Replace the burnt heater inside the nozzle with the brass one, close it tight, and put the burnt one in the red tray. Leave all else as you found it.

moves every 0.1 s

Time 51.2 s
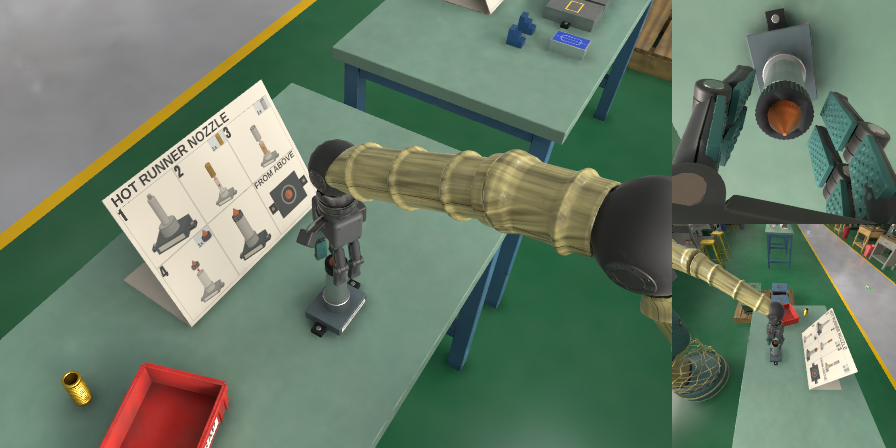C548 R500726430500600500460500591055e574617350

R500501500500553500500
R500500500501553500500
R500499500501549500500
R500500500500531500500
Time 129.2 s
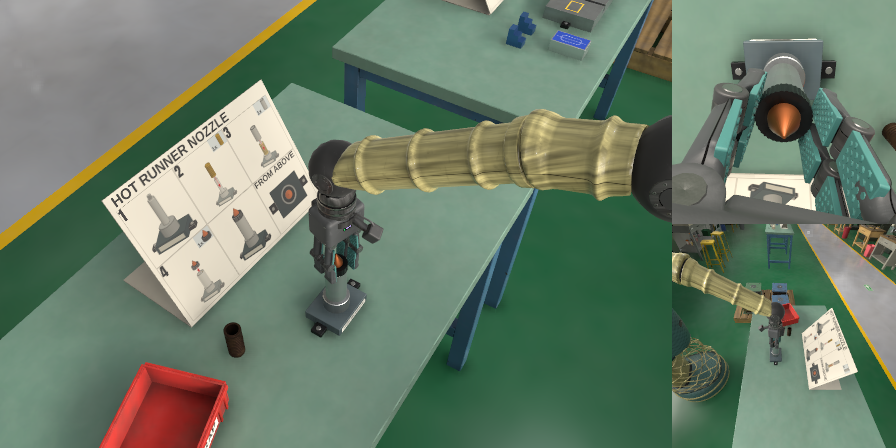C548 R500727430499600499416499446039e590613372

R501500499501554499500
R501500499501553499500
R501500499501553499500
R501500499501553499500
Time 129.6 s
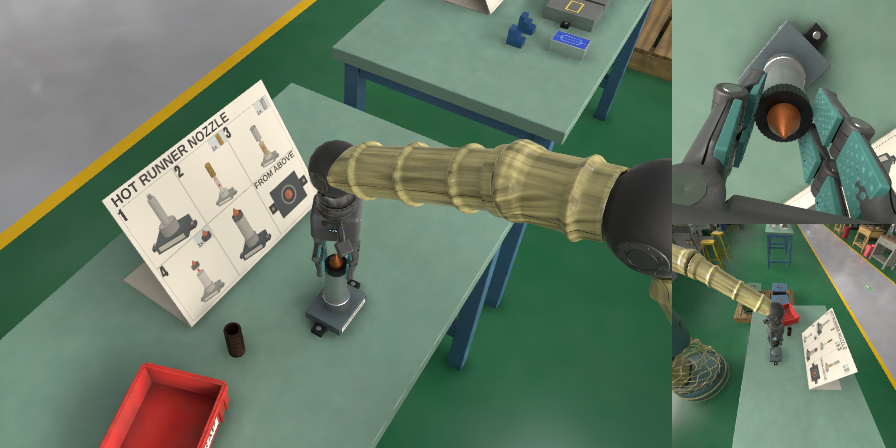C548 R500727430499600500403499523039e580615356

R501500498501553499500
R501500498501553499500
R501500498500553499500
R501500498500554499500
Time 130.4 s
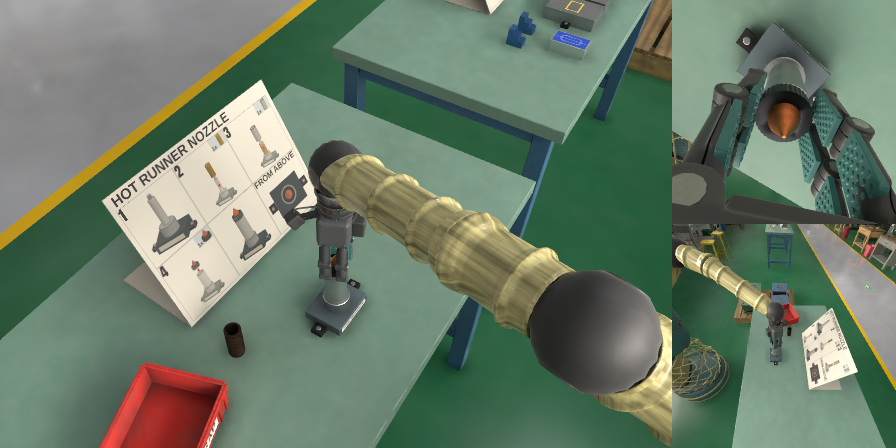C548 R500727430499600500527500596039e560628332

R501500497500531499500
hold
hold
hold
R500499499500500500500
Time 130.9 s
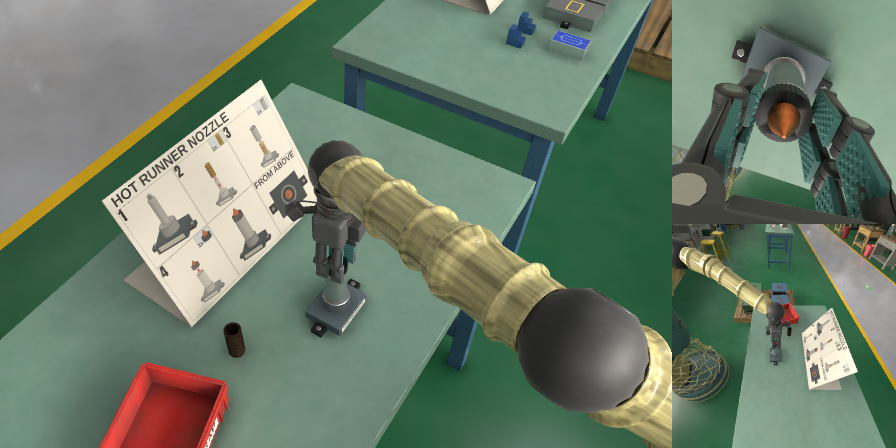C548 R500727430499600500545500590039e557632330

hold
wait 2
R500500499500500500500
hold
hold
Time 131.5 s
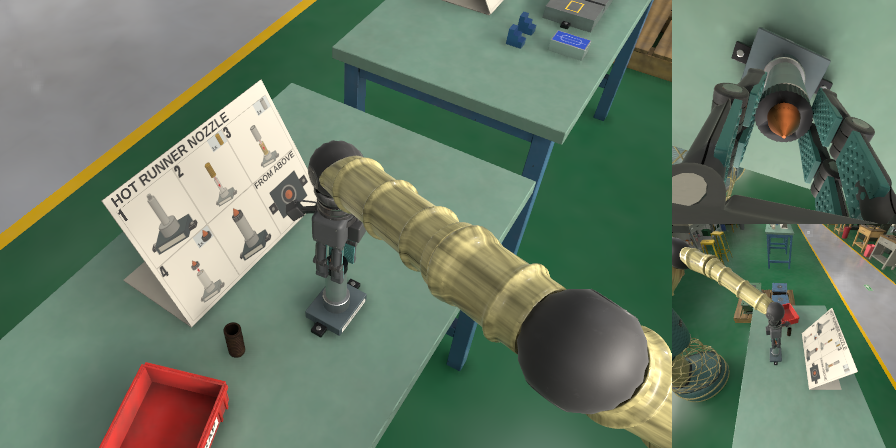C548 R500727430499600500545500589039e557632330

hold
R500500498500498499516
R501500497500492499500
R501500497500474499500
R501499499500457499500
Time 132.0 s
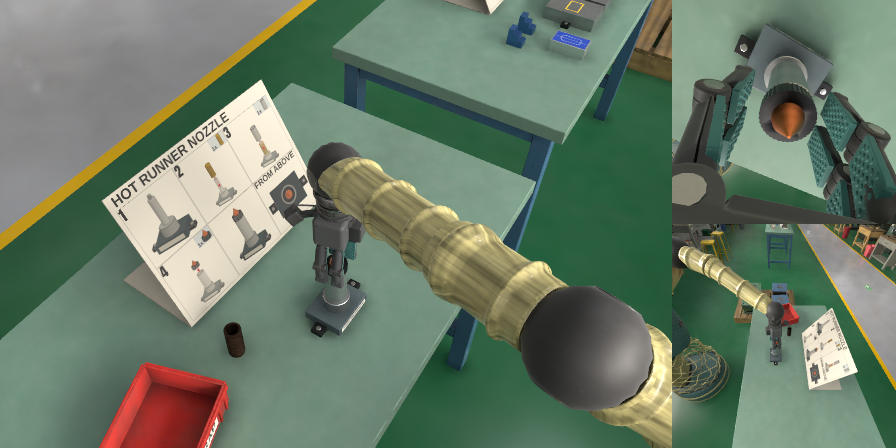C548 R500727429500600500529500596055e558630331

R501499501500449500500
R500500501499447500500
R501499500499447500500
R500499500500446500500
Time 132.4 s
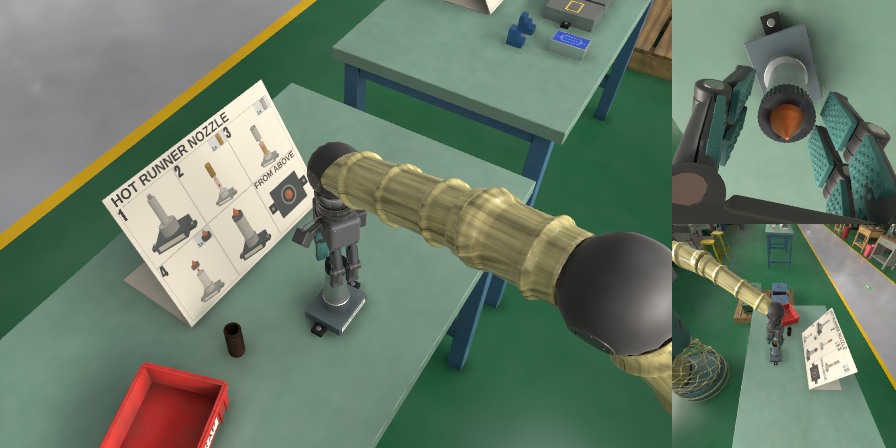C548 R500727430500600500452500588055e567622341

R500499500500447500500
R500499499500447500500
R500500500500446500500
R501500500499447499500
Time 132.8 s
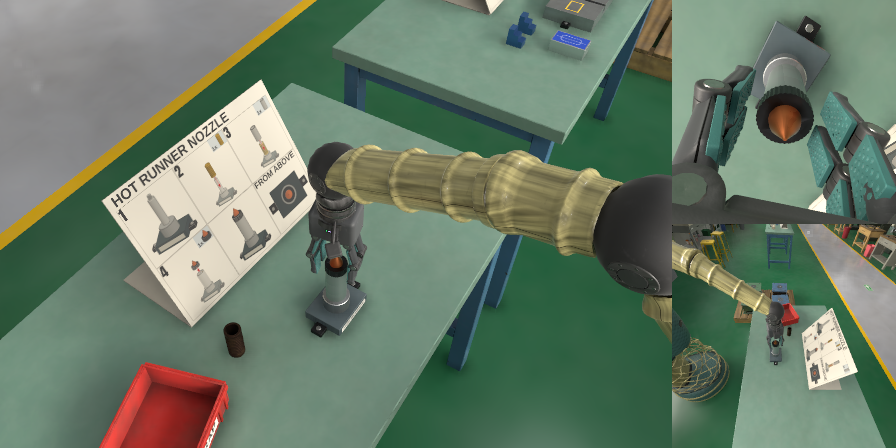C548 R500727429500600500404500526055e578616354

R500500500499447499500
R500499500500447500500
R500499500500447500500
R501499499499447500500
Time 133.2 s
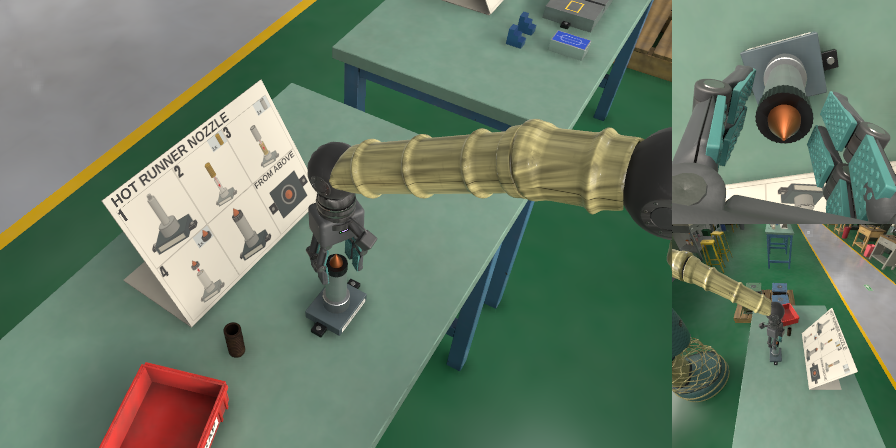C548 R500727429500600501414501448055e588613368

R500500499499448500500
R500501500500448500500
R500500500500447500500
R500499499500447499500
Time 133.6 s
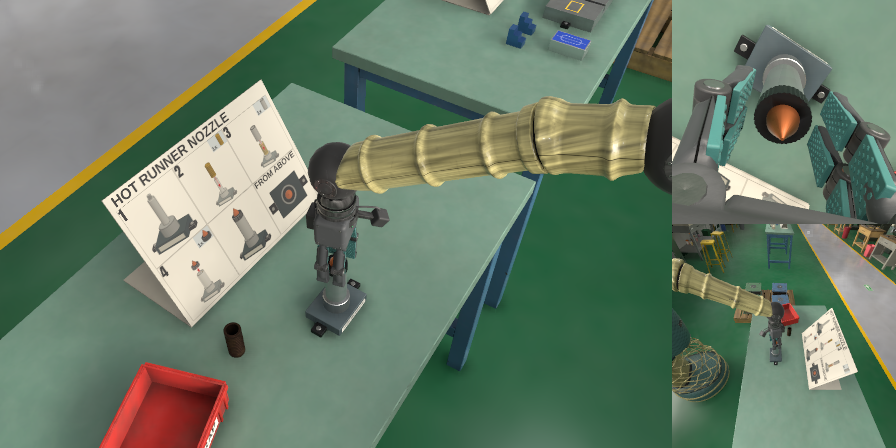C548 R500727429500600500477500403055e598615384

R500500500500447499500
R500500500499447500500
R500500500499448500500
R500500500500447500500
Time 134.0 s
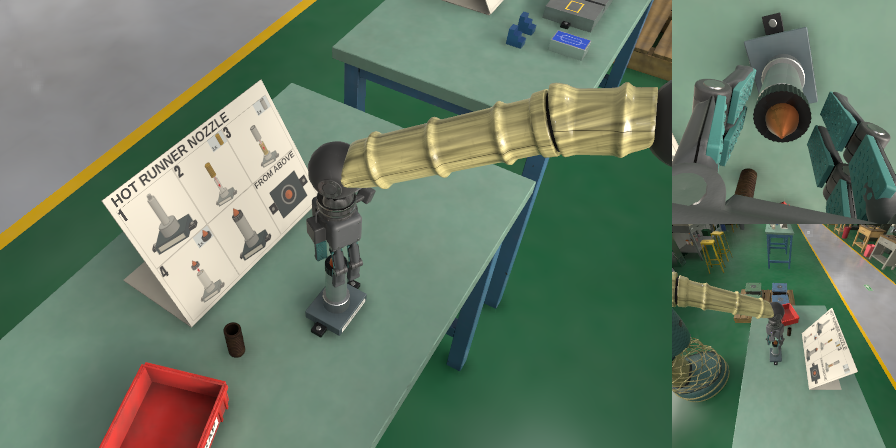C548 R500727429500600500555500416055e606620398

R500500499500447499500
R500500499500447499500
R500500499499447499500
R500500499499447500500e512522530
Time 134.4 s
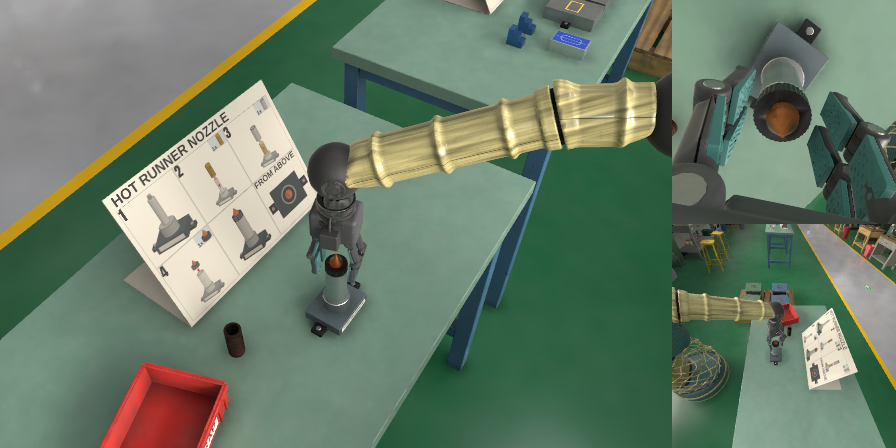C548 R500727429501600500598500481055e612627411

R500500500500447500500
R501500500500447500500
R500500499500446499500
R499500499500447499500e506522521
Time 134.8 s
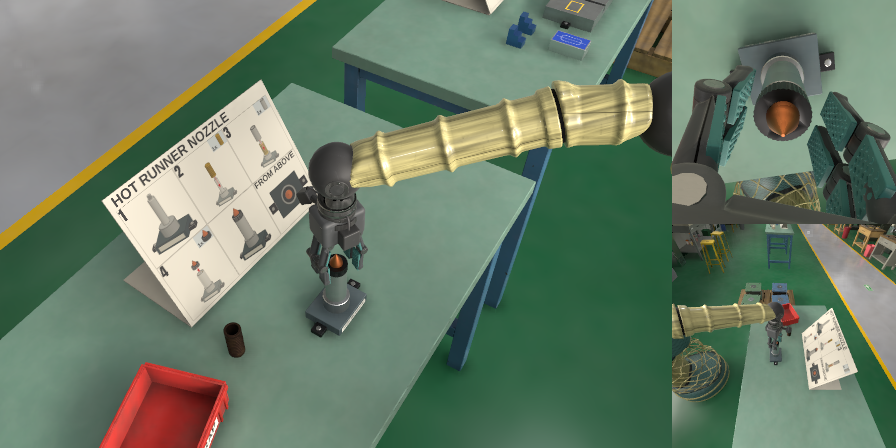C548 R500727429500600501581500558055e616636421

R500500499499447499500
R500500499499451499500
R500500499500469500500
R500500499500489500500
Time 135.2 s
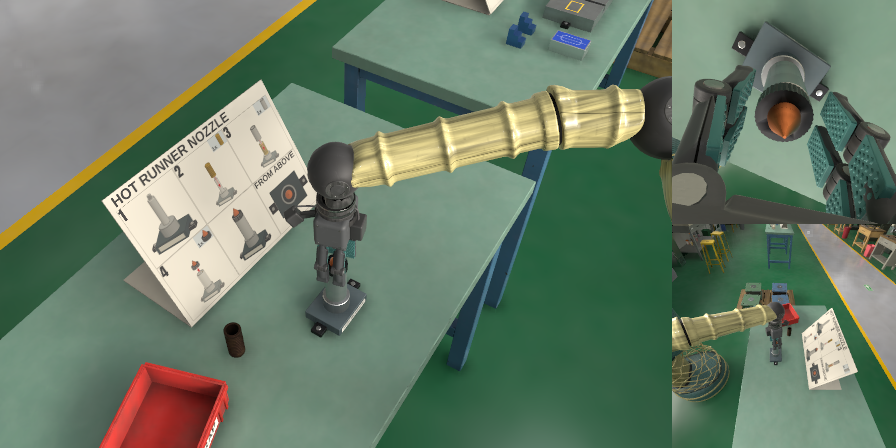C548 R500727429500600500528500596055e618644428

hold
hold
R500500499500500500460
R500499499500500500460
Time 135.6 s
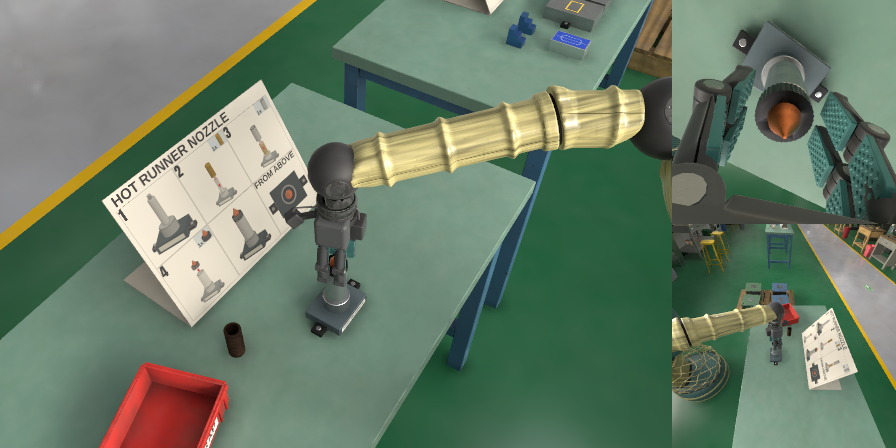C548 R500727429500600500527500596053e618644428

R500499499500500500460
R500499499500500500460
R501499499500504500500
R501499499500523500500
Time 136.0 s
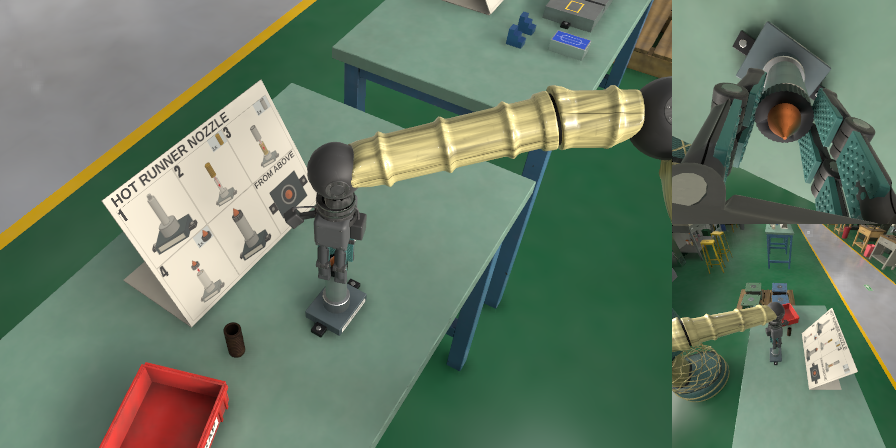C548 R500727429500600500529500596039e618644428

R501499499500544501500e497486488
R501500499501554501500
R501500499501556500500
R501500499500556500500
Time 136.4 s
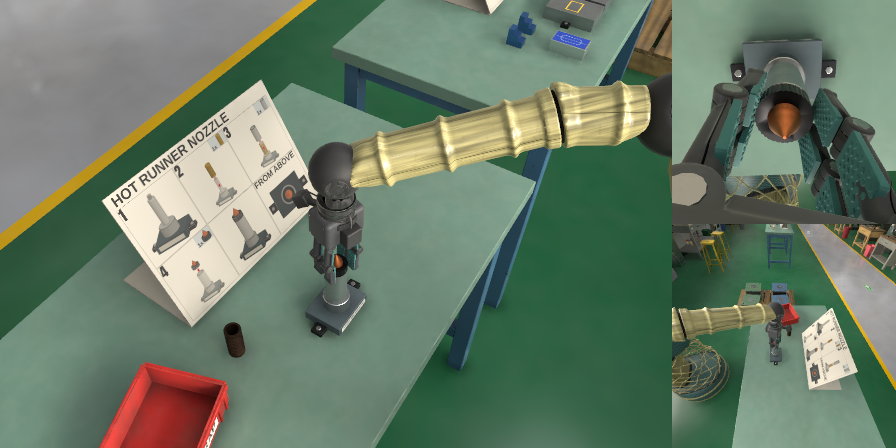C548 R500727429500600500585500552039e616636421

R501500499500556500500e492479477
R501499499501555500500
R501499499501556500500
R501499499501556500500
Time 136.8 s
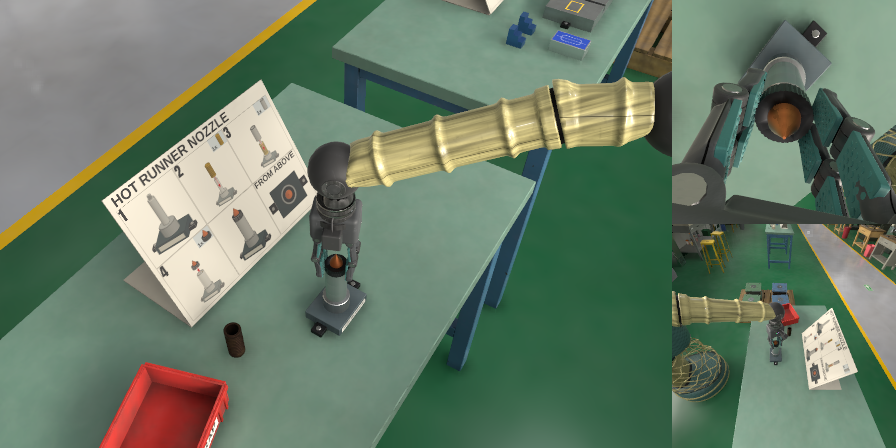C548 R500727429500600499596500471039e611627410

R501499499501556500500e487481470
R501499499501555500500
R502499499501555500500
R502499499501556500500
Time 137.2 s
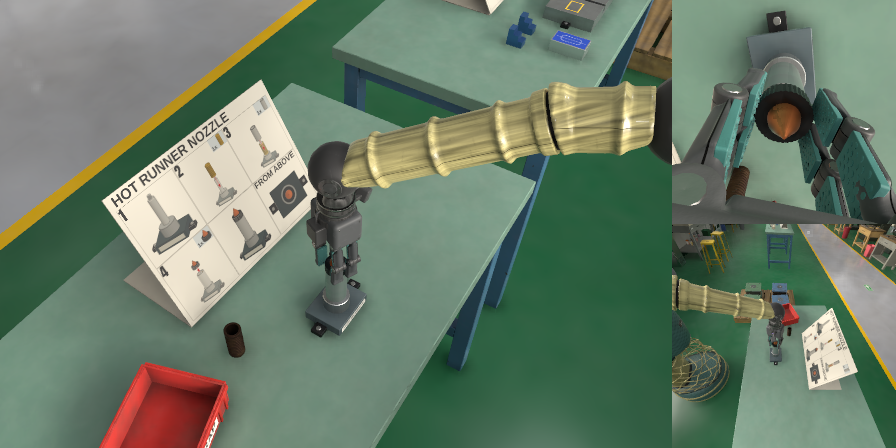C548 R500727429499600499543499410039e605620397

R502499499501556499500
R502499499501555499500
R501499498501555499500
R501499498501556499500
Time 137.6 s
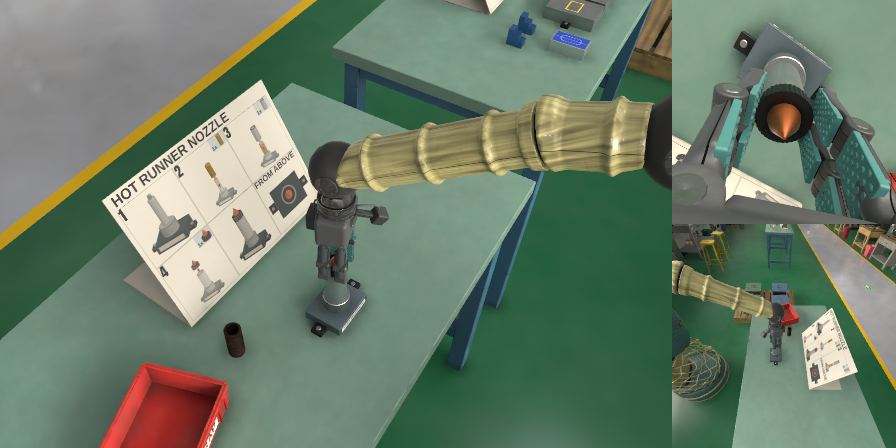C548 R500727430499600499462499407039e597615382

R501499498501556499500
R502499498501556499500
R502499498501556499500
R501499498501556499500
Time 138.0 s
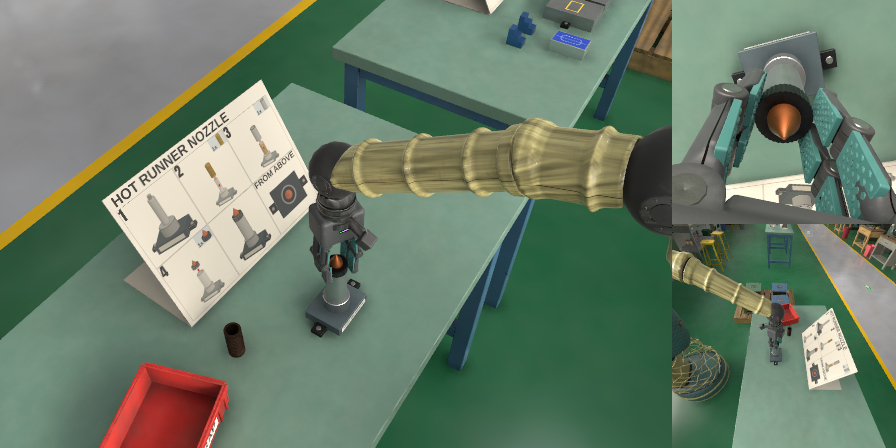C548 R500727430499600500406499466039e586614365

R501499498501556499500
R501499498501556499500
R501499498500555499500
R501499498500555499500
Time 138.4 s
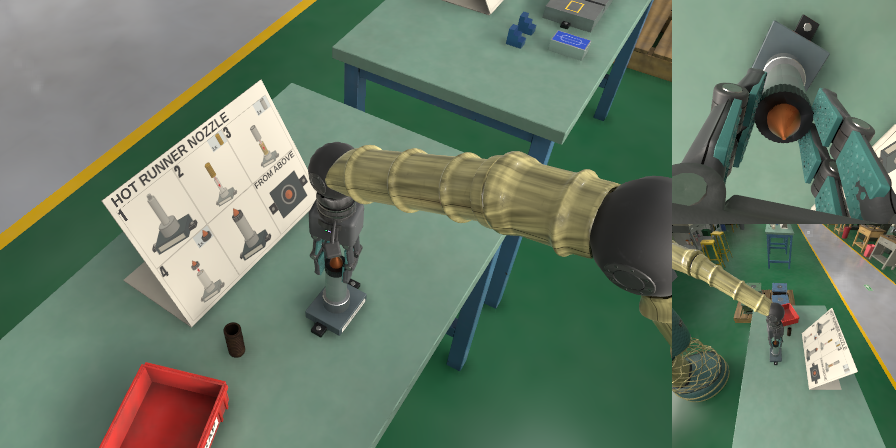C548 R500727430499600500412499547039e575617350

R501499498500556499500
R501500498501556499500
R501500498501554499500
R501499498500543499500
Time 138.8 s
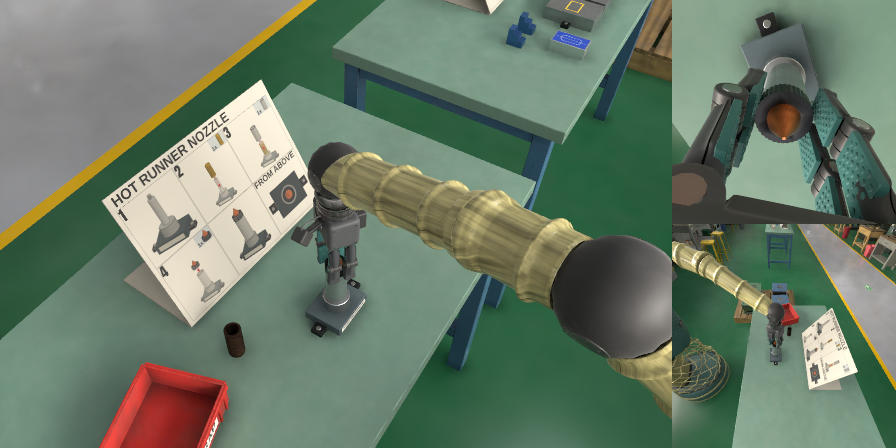C548 R500728430499600500475500597039e564624338

R501499498500531499500
R501499498500526499500
R501499497500525500500
R501500497500525500500
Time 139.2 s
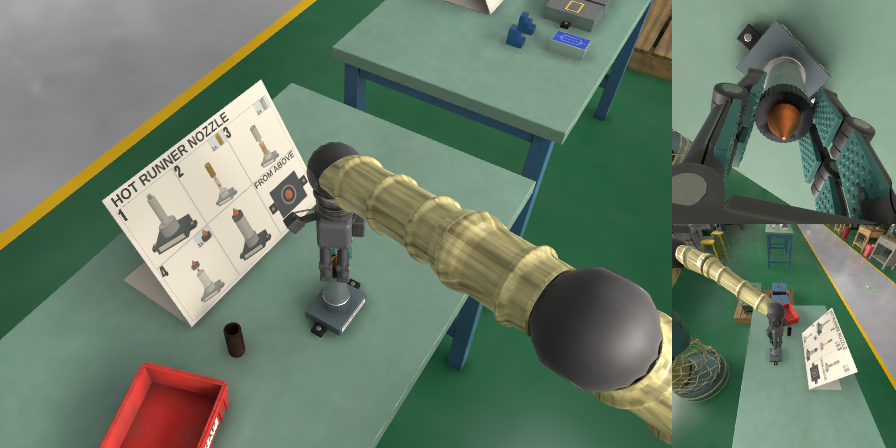C548 R500727430500600500516500599039e559629333

R501500497500525500500
R501500497500520499500
R501500497500514499500
R501500497499511500500
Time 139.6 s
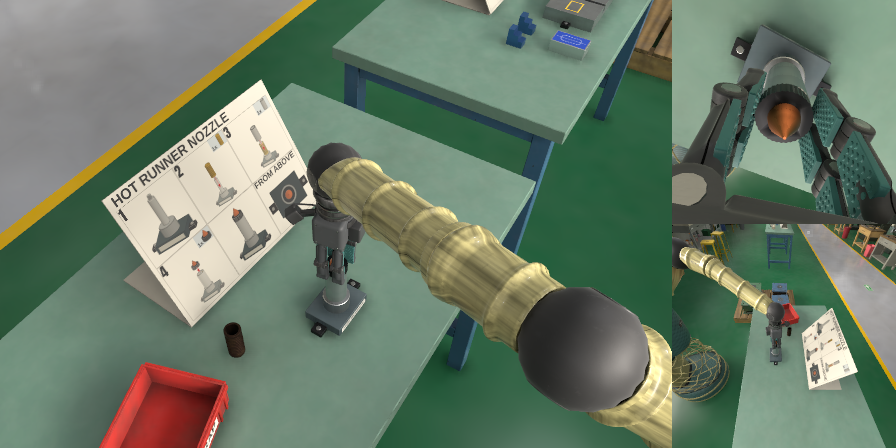C548 R500727430500600501541499591040e557632330

R501500497499511500500
R500499499500498500500
hold
hold
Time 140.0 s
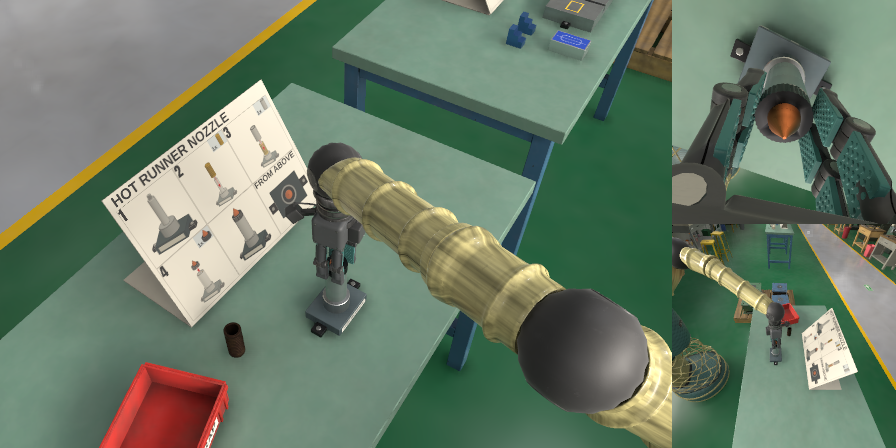C548 R500727430500600501543500590039e557632330

hold
hold
R500498499500500500527
R500497499500496500500
R500497499500477500500
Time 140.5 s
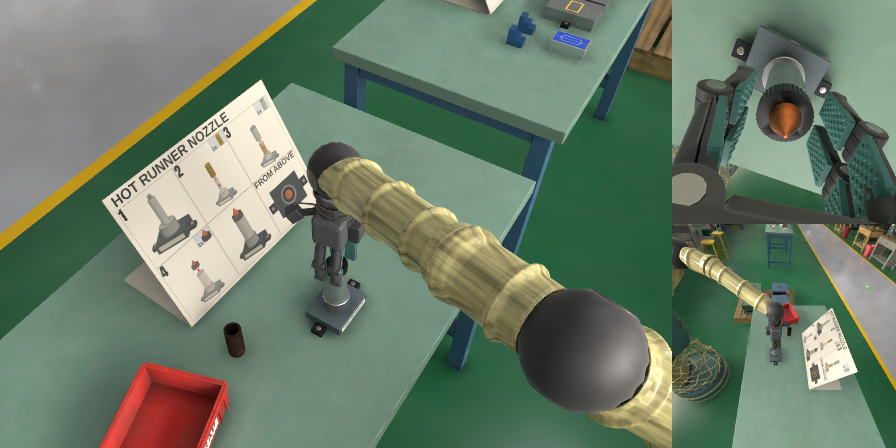C548 R500727430500600501541500591065e557631330

R501498500500456499500
R501498501500446499500
R500497500500445500500
R500497499500444500500
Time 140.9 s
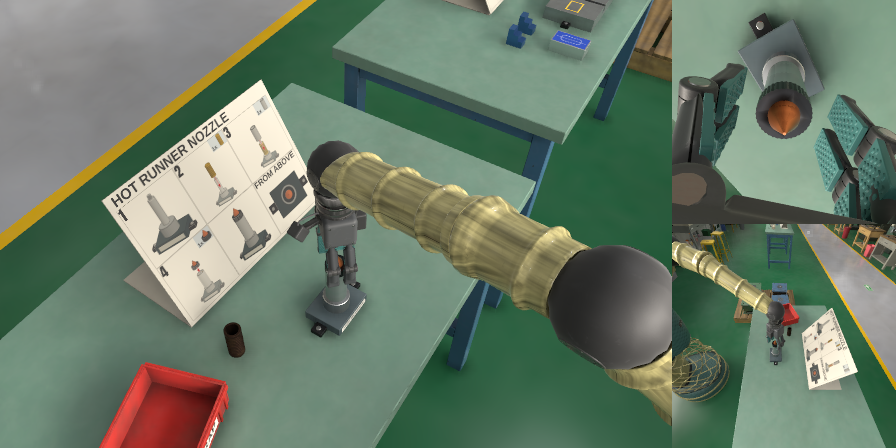C548 R500726430500600501469499595066e565623338

R501497500500444499500
R501498501499445499500
R500498500499445499500
R500497500500445500500
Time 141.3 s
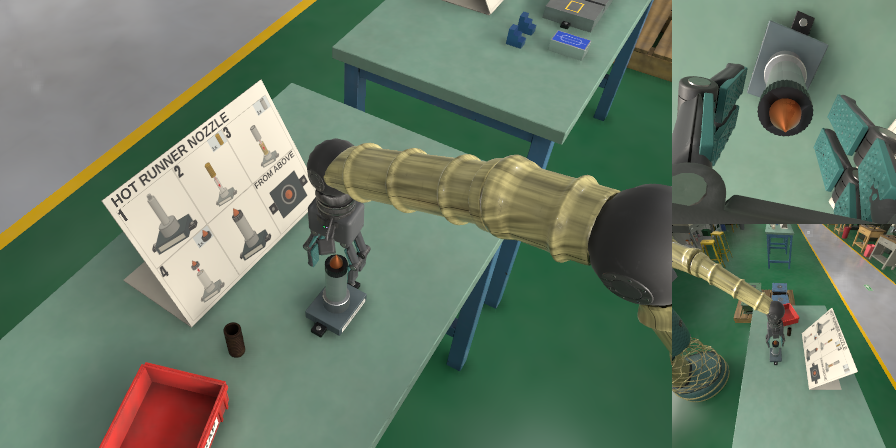C548 R500725430500600501408500540066e576616351

R500497500500446500500
R500497500500446499500
R500498500500444499500
R500498500499445500500
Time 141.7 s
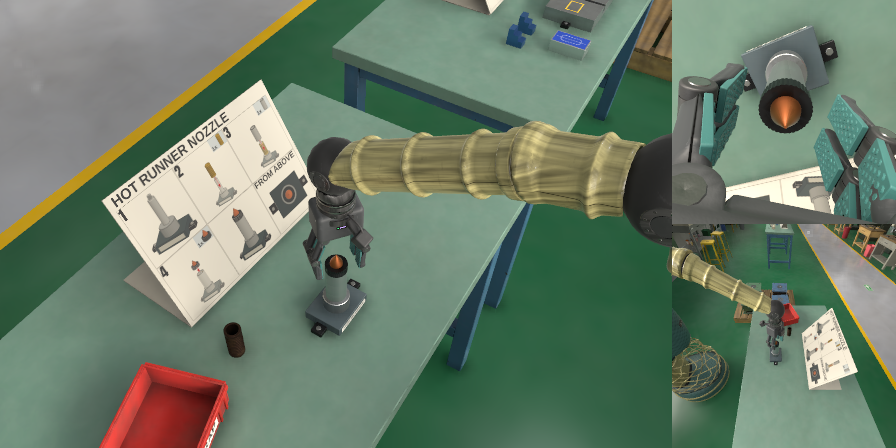C548 R500724430500600501409501458066e587613365

R500498499499446499500
R500498500500446499500
R500498500500445500500
R500497500499445500500
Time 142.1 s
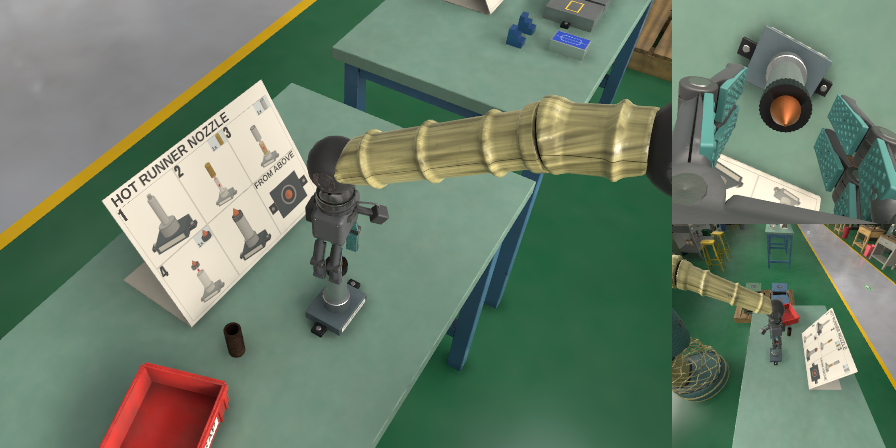C548 R500724430500600501470501405066e598614381

R500497500500445499500
R500498500500445499500
R500498499500445499500
R501498500500446499500
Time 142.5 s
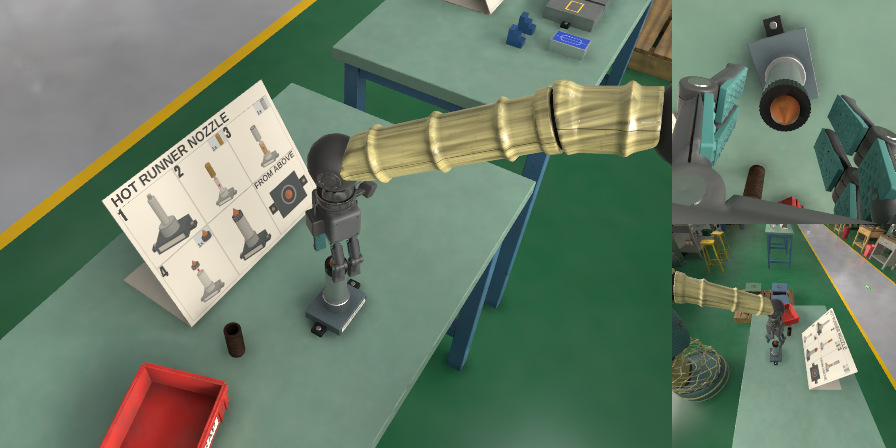C548 R500722430500600501551501414066e607618397

R500498500500445499500
R499498499499445499500
R500498499499445499500
R500499500500446500500e513522530
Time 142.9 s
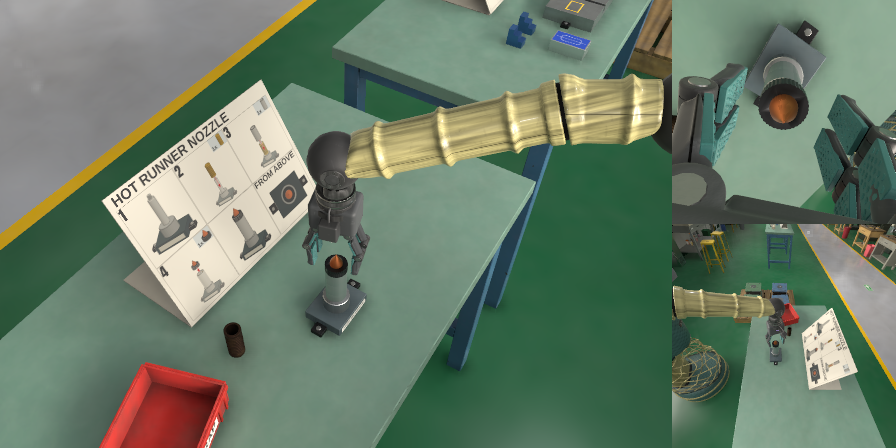C548 R500722430500600501598500480066e613626410

R500499500500445500500
R500498500500445499500
R500496499500449499500
R500487498500465499500
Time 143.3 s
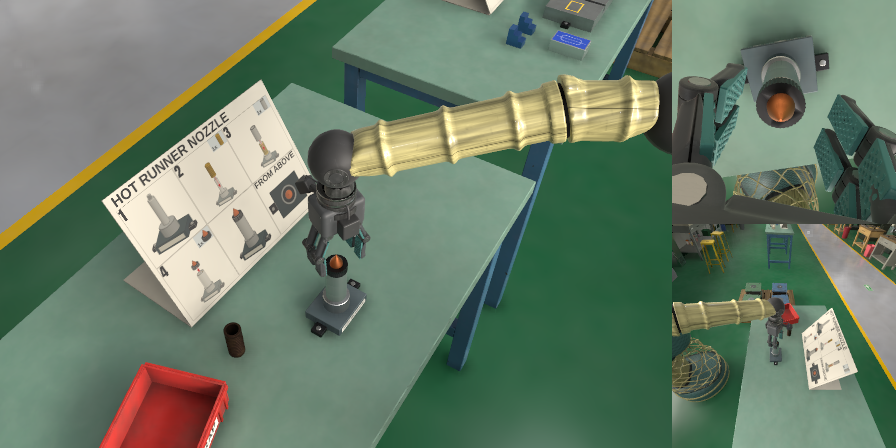C548 R500721430500600501582500557066e617635420

R498477497500480500500
R491471493503487504500
R484474487506488508500
R477485482508491512500e503492495
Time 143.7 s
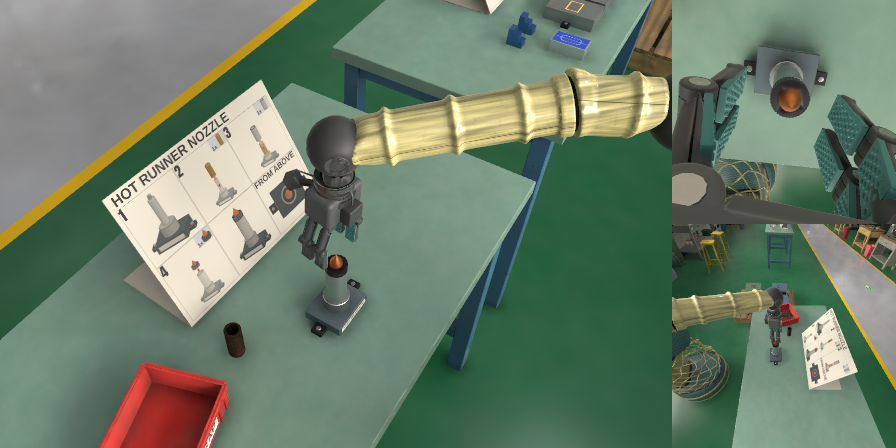C548 R496710427493600505565500576066e619633419

R473497480509494514500
R471508480509495515500
R470516479509495515500
R470524478510494516500
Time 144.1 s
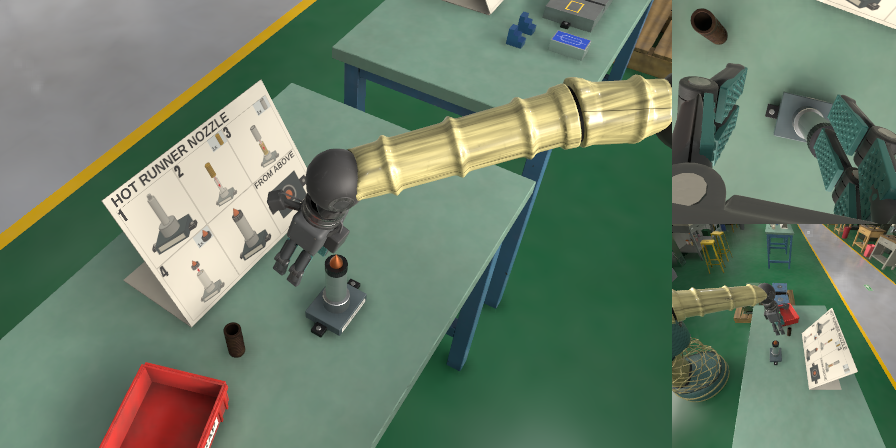C548 R484712419472595517557502582066e617630416

R471530478510494516500
R471532479509495516500e480492481
R471532480509495516500e475491475
R473531480509495515500e471489468
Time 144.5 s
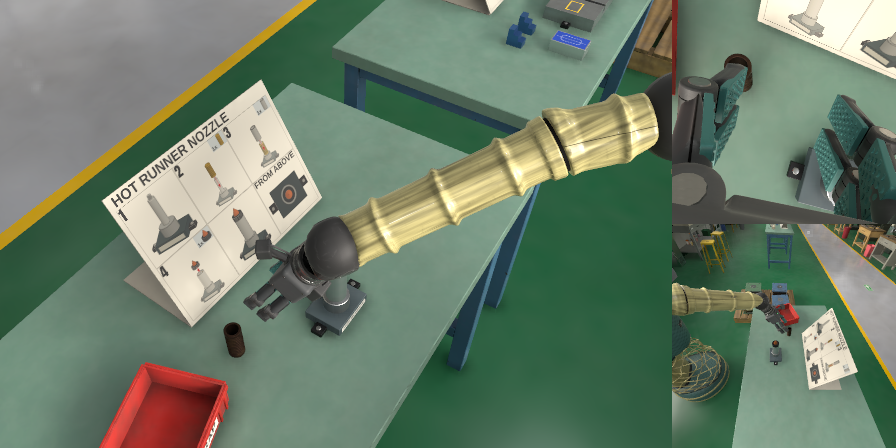C548 R471726411450582527550501587066e607626407

R476529481508495513500e469490466
R481524483506496511500e472496473
R485519487505497509500e479503487
R491512493503498506500e488506498
